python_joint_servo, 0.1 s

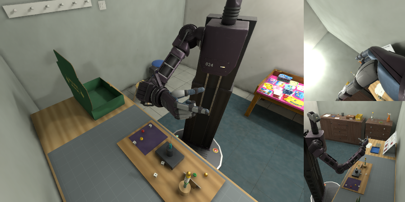R joints 44 18 -19 92 106 -48 42, 545 10 475, -30 93 23, 95 29 10, 61, tips 13 -11 103, 13 89 104, 5 37 62, -9 33 56, -18 32 50. Torso joints 760. Base. Camera 864 35 727, -67 -36 -65, -45 89 -2
arm.servo_j([0.767, 0.315, -0.324, 1.604, 1.853, -0.833, 0.733])
arm.gripper.move(0.061)
arm.move_thumb(0.013, -0.011, 0.103)
arm.move_index(0.013, 0.089, 0.104)
arm.move_middle(0.005, 0.037, 0.062)
arm.move_ring(-0.009, 0.033, 0.056)
arm.move_little(-0.018, 0.032, 0.050)
torso.move(0.760)
base.move(0.000, 0.000, 0.000)

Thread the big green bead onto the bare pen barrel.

arm.servo_j([0.885, 0.389, -0.565, 1.721, 1.586, -0.904, 0.987])
arm.move_thumb(0.013, -0.010, 0.103)
arm.move_middle(0.005, 0.036, 0.063)
arm.move_ring(-0.009, 0.034, 0.056)
arm.move_little(-0.017, 0.032, 0.051)
